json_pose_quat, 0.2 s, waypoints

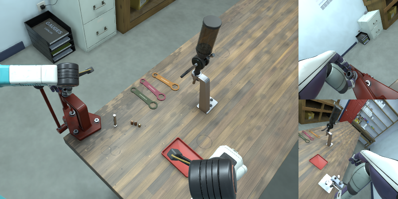R 520 -233 437, 0 0 -100, 100 0 0, 93, tips 15 -10 122, 21 103 119, 4 105 123, -13 105 119, -28 101 98. L 502 402 201, 0 0 -100, -9 -100 0, 29, tips 14 -24 122, 21 -68 123, 3 -69 123, -12 -63 120, -27 -64 108. Camera 205 -257 1085, 46 36 -81, 68 -73 6
{"right": {"position": [0.520, -0.233, 0.437], "rotation": [0.001, -0.707, -0.707, 0.000], "gripper": 0.093, "thumb": [0.015, -0.010, 0.122], "index": [0.021, 0.103, 0.119], "middle": [0.004, 0.105, 0.123], "ring": [-0.013, 0.105, 0.119], "little": [-0.028, 0.101, 0.098]}, "left": {"position": [0.502, 0.402, 0.201], "rotation": [0.000, -0.999, 0.047, 0.000], "gripper": 0.029, "thumb": [0.014, -0.024, 0.122], "index": [0.021, -0.068, 0.123], "middle": [0.003, -0.069, 0.123], "ring": [-0.012, -0.063, 0.120], "little": [-0.027, -0.064, 0.108]}}

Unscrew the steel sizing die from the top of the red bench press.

{"right": {"position": [0.519, -0.233, 0.437]}, "left": {"position": [0.502, 0.401, 0.201], "rotation": [0.000, -0.959, 0.283, 0.000], "gripper": 0.033, "thumb": [0.015, -0.023, 0.122], "index": [0.021, -0.072, 0.123], "middle": [0.003, -0.071, 0.123], "ring": [-0.012, -0.071, 0.120], "little": [-0.027, -0.073, 0.108]}}
